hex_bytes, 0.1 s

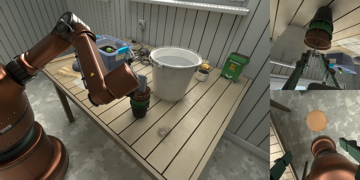R -437 216 247, 0 100 0, -69 0 -72, 138. L 22 377 530, 19 60 77, -97 1 24, 30. Camera 602, 0 61 79, 100 -1 0

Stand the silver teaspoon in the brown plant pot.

8008008008008008000017E27FA76A800800800C79
